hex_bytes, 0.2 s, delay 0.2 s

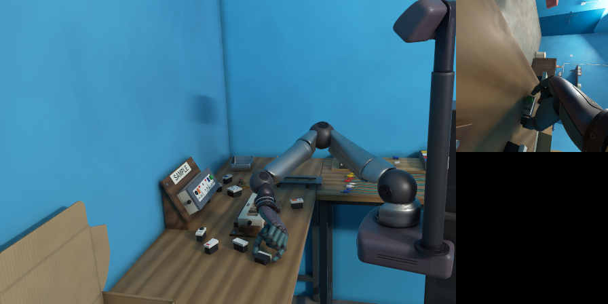R 67 648 1157, -48 70 -54, 75 0 -66, 36, tips 15 11 124, 15 82 125, 6 44 75, -10 40 66, -22 39 60. Base. Camera 1465, -2 28 96, 100 7 0

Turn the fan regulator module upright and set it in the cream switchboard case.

800800800800800800DFA8047CD7FC8057F77FC800800800800800800800800800800800800
